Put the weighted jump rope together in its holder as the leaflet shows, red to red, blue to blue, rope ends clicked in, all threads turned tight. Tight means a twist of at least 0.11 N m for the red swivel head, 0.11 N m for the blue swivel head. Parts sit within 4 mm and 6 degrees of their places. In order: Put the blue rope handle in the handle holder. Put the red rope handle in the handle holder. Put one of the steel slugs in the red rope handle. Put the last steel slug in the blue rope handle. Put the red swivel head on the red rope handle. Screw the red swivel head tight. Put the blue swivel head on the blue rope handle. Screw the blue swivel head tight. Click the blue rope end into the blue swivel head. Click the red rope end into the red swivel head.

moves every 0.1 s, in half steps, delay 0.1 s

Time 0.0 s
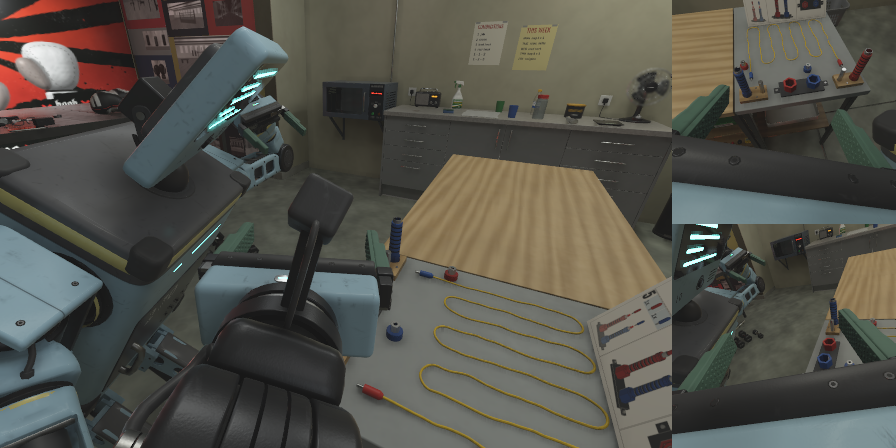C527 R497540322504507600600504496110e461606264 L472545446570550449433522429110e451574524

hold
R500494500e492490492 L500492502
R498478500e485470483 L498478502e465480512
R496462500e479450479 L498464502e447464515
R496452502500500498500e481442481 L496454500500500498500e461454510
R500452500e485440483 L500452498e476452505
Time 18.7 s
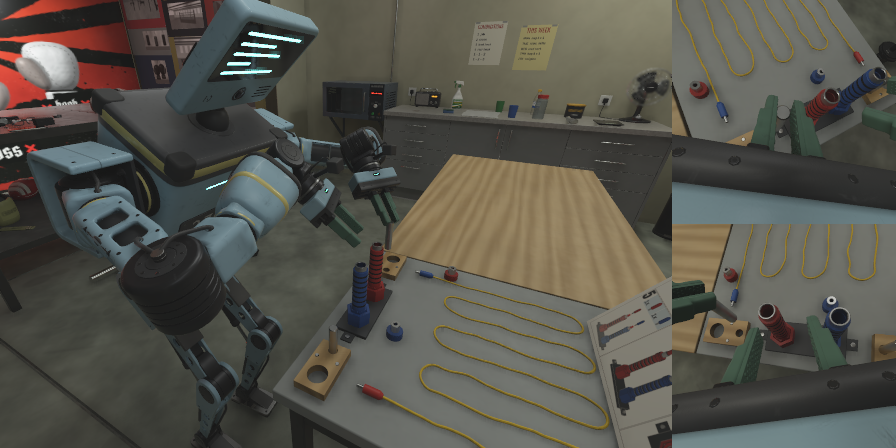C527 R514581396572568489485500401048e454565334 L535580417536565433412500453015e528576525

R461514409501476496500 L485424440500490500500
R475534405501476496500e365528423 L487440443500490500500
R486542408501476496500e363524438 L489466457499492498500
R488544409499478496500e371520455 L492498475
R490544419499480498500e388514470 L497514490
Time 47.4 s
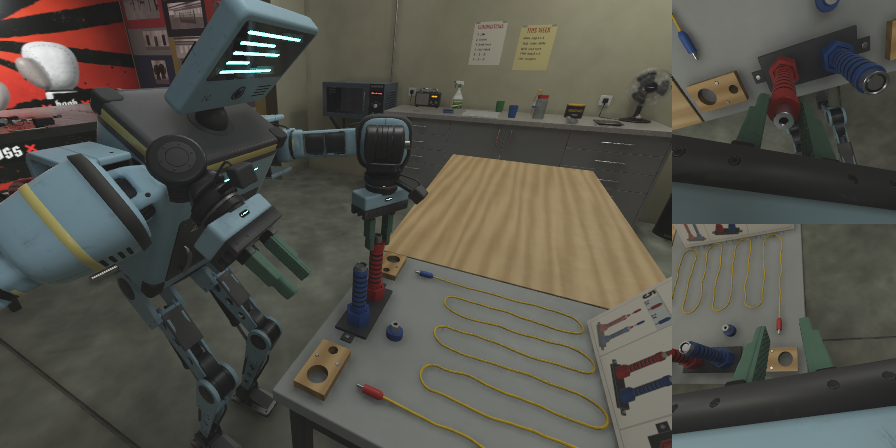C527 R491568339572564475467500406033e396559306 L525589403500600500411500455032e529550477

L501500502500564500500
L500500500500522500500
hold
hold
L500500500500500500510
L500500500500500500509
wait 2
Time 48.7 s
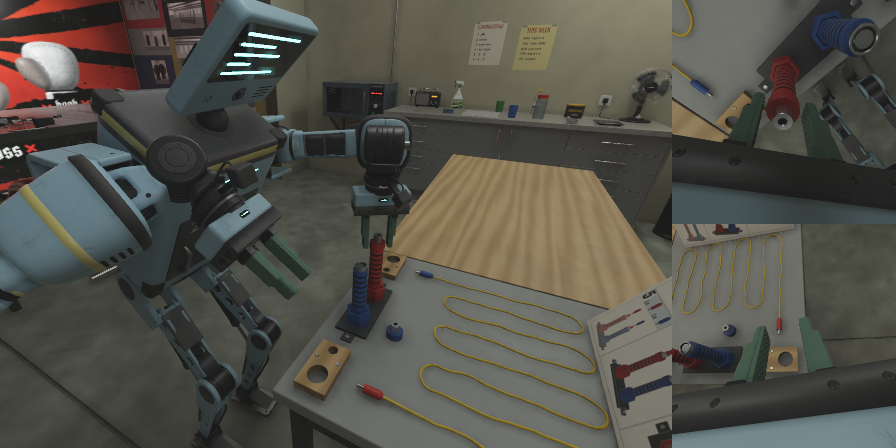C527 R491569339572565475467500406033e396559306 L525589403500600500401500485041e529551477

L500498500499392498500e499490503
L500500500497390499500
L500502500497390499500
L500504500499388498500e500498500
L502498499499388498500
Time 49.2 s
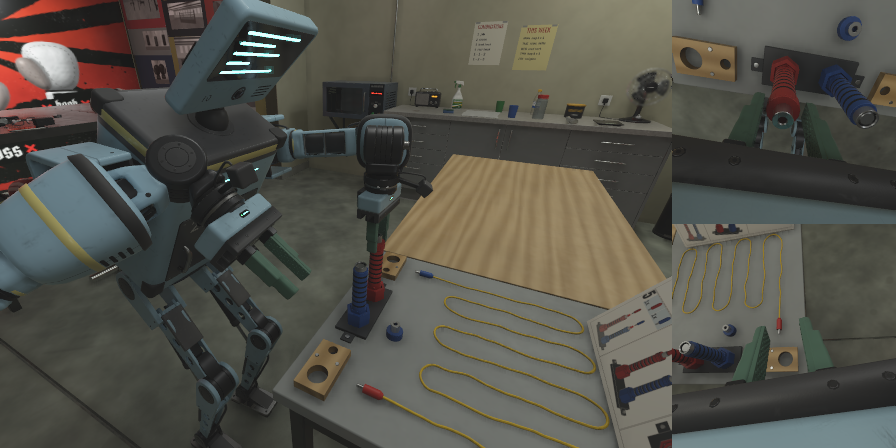C527 R491568339572564475467500406033e396559306 L525589403500600500459500409041e529550478

L500498500499390498500e499488503
L500500500499388498500
L500500500499388498500
L500502500497390499500e501494502
L500500500497390499500
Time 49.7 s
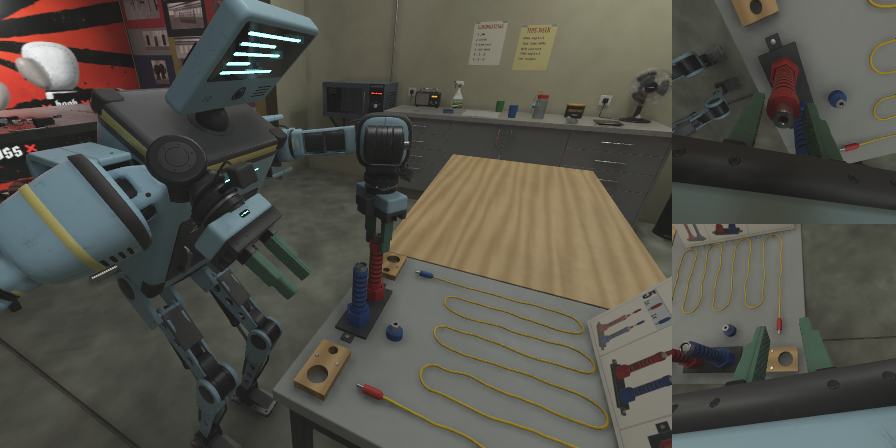C527 R491568339572564475467500406033e396559306 L525589403500600500558500419041e528548478

L501498502497388499500e499488503
L500500500499388498500
L500500500499388498500e497488499
L500502500498388501500
L502498499497390499500
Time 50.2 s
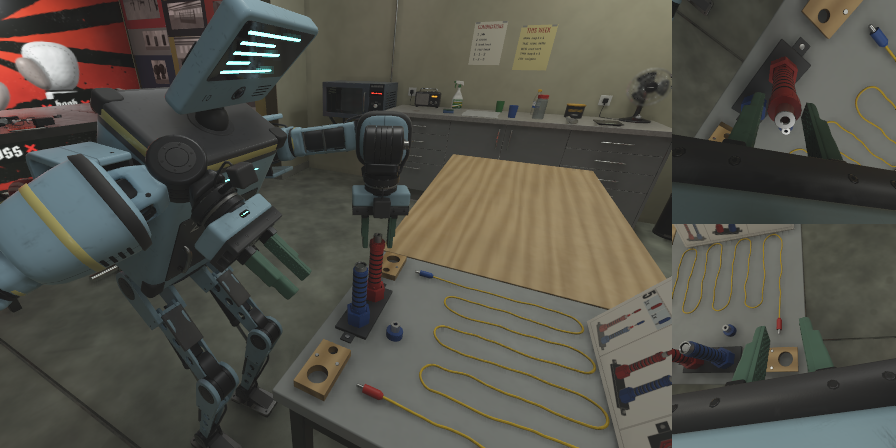C527 R491569339572564475467500406033e396559306 L525589403500600500600500509041e528545478

L500498500499390498500e497490499
L500500500499388498500
L500500500497388499500e497482505
L501502502497388499500
L500498500497388499500
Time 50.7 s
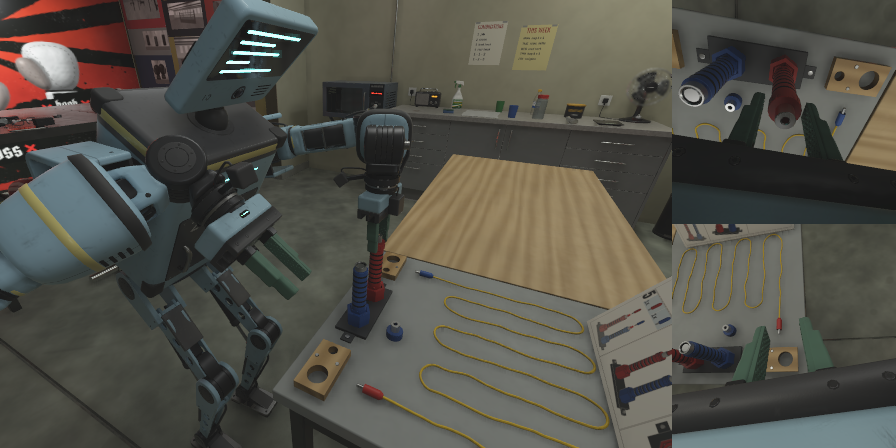C527 R491569339572564475467500406033e396559306 L525589403500600500542500591041e528542478

L500500500497390499500e498490501
L500500500499390498500
L500500500499388498500e496486501
L500500500497388499500
L500500500497388499500e495480504
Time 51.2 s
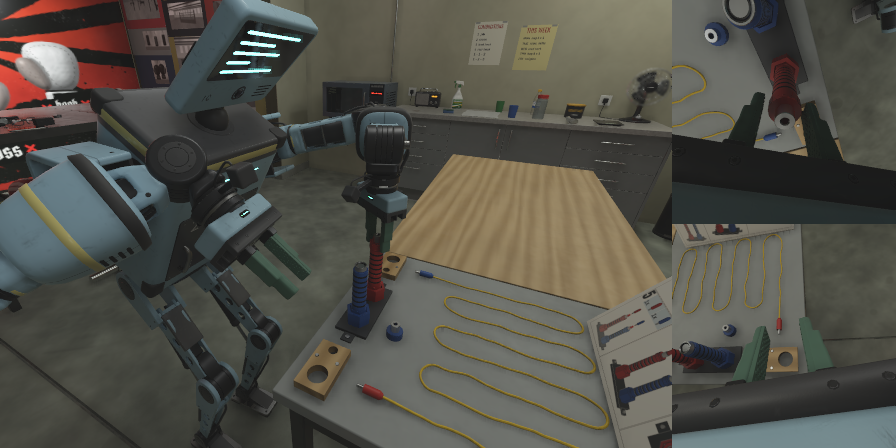C527 R491568339572564475467500406033e396559306 L525589403500600500442500582041e527539479

L500500500497396499500
L500498500500436500500
L500500500500476500500
hold
hold
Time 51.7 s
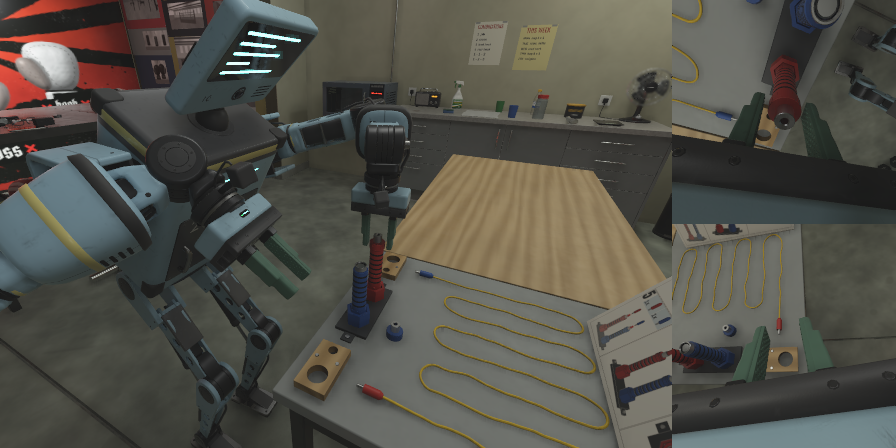C527 R491568339572564475467500406033e396559306 L525589403500600500406500534041e526536479

L500500500500502500486
hold
hold
hold
L500500500500508500500
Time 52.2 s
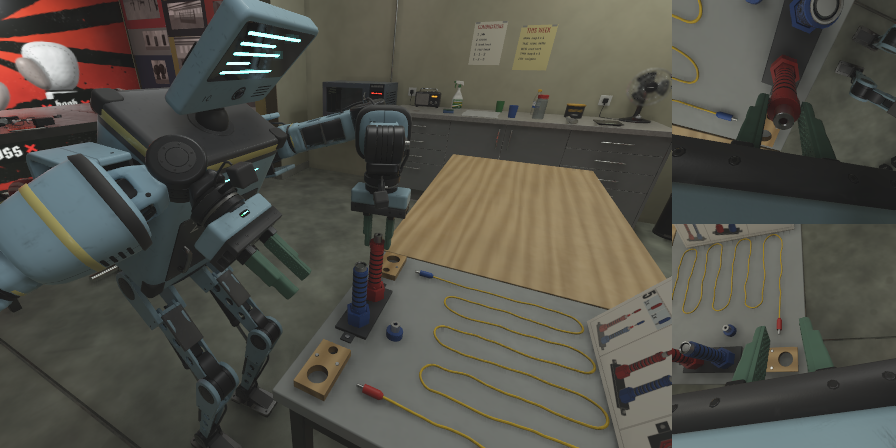C527 R491568339572564475467500406033e396559306 L525589403500600500406500535032e526536479

L500500500500544500500
L500502500501582502500
L500504500501600502500e504512499
L500504500503602501500
L500506500503604501500
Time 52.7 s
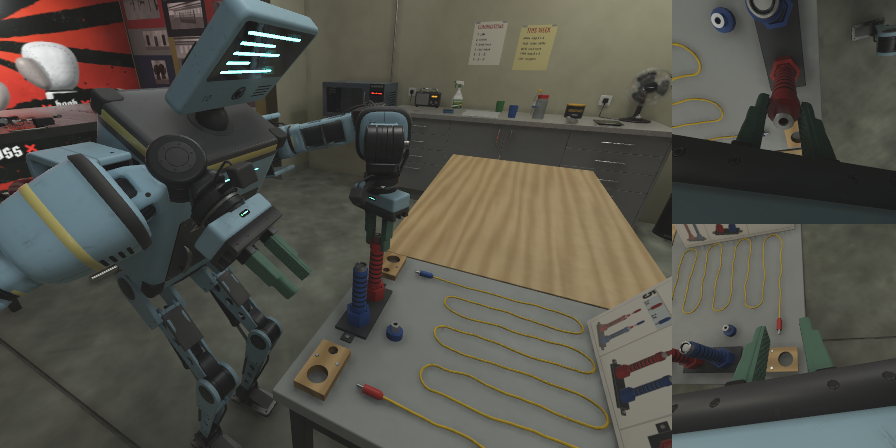C527 R491568339572564475467500406033e396559306 L525589403500600499443501582032e527538479

L500508500503604503500
L501508502503604503500e502510499
L501508502503604501500
L500508500503604501500
L500508500504604501500
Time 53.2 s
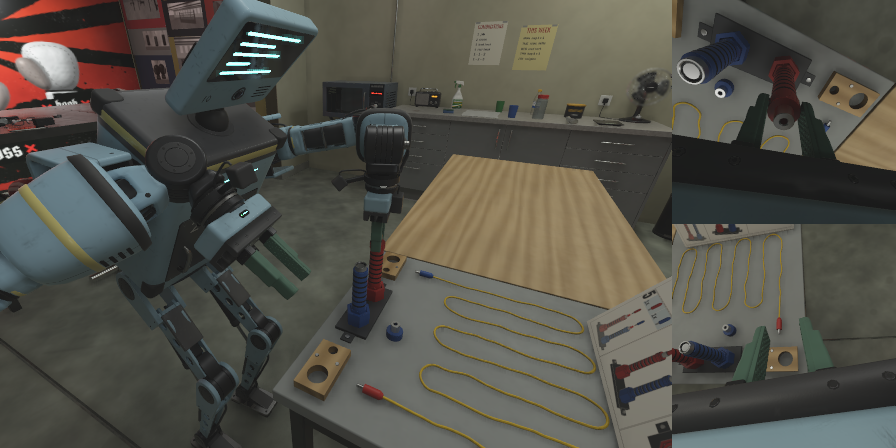C527 R491568339572564475467500406033e396559306 L525589403500600499536501593032e528541479

L500508500504604501500
L500508500503604501500e501510497
L500508500503604501500e501508497
L500508500503604501500e501510497
L500508500503604501500e501512497
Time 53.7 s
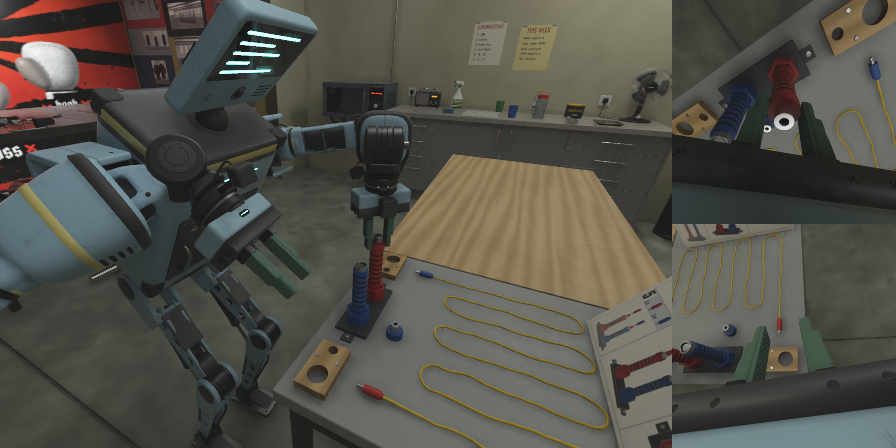C527 R491568339572564475467500406033e396559306 L525590403500600499597500523032e528545479

L500508500503604501500e501512497
L500508500503604501500e501510497
L500508500503604501500e501508497
L500508500503604501500e501508497
L500508500503604501500e501508497
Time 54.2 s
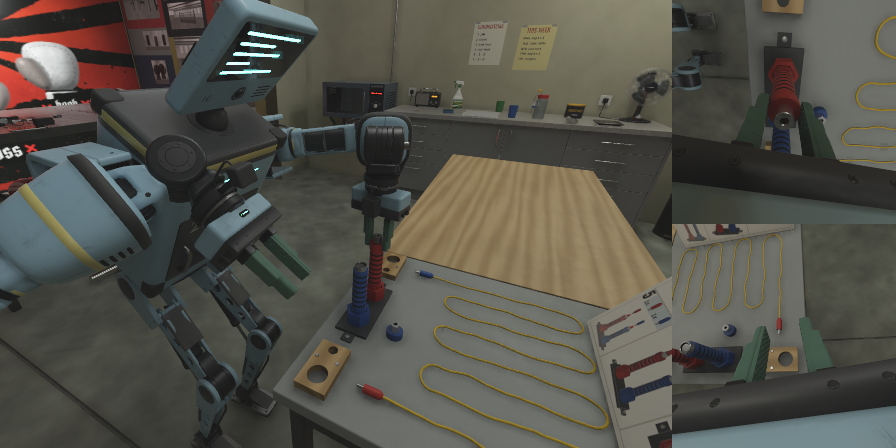C527 R491568339572564475467500406033e396559306 L525590403500600500573499432032e528547478

L500508500503604501500
L500508500503604501500
L498508501503604501500
L498508501503606501500e501508496
L500508500503606503500e499502498
